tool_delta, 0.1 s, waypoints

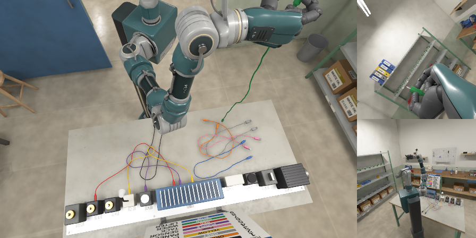R 241 242 358, 66 -2 75, 75 0 -66, 2, tips 18 34 106, 18 57 108, 6 45 63, -10 44 55, -22 42 51. Base. Camera 1142, 1 92 39, 100 -1 0

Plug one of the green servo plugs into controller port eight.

R500501499500500500498t500504498i501495498m500500500r500500500l500500500 B500500500
